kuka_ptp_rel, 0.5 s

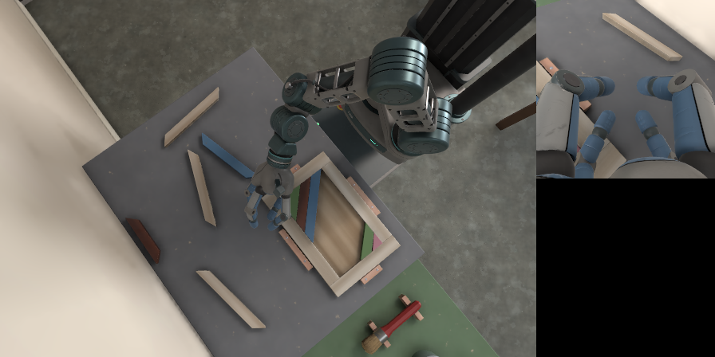R joints -62 109 25 119 -57 15 65, 574 76 941, 66 48 -58, 25 -87 -43, 44, tips 0 -31 158, 32 0 158, 0 32 158, -32 0 157. Torso joints 544. Base. Camera 609 139 1878, -11 -14 -98, -79 61 0

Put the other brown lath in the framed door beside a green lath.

PTP_REL {A1 9.89, A2 -15.58, A3 6.68, A4 -12.83, A5 7.96, A6 -8.33, A7 18.36}
GRIP(24.3)
SET_thumb({thumb_x 0.0, thumb_y 1.0, thumb_z -1.2})
SET_index({index_x -2.9, index_y 0.0, index_z -1.1})
SET_middle({middle_x 0.0, middle_y -2.9, middle_z -1.1})
SET_ring({ring_x 2.0, ring_y 0.0, ring_z -1.2})
